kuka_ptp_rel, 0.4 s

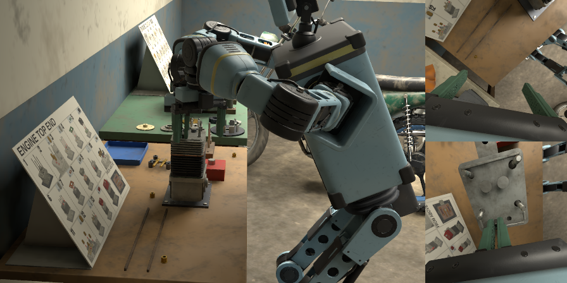R joints 132 5 -101 90 106 -81 -8, 455 49 221, 0 1 -100, -100 0 0, 7. L joints 142 70 -94 122 -71 103 -5, 389 332 316, 0 0 -100, -86 -51 0, 110. Torso joints 413. Base. Camera 292 1693 760, 4 -95 -32, -100 -6 3

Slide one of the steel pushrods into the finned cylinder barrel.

R: PTP_REL {A1 0.01, A2 0.31, A3 0.08, A4 0.50, A5 -0.22, A6 0.35, A7 0.21}
R: GRIP(22.6)
